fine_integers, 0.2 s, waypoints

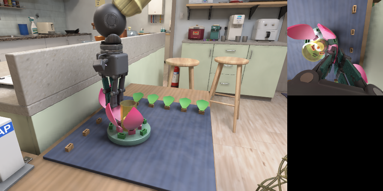R 807 10 111, 0 0 -100, 88 -48 0, 7. Base. Camera 652 509 331, 12 -92 -37, -99 -13 1
80734,1006,11124,-26977,-15993,-7,701,0,0,0

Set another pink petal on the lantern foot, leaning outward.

80698,1028,11014,-27049,-16036,-10,2711,1,0,-3
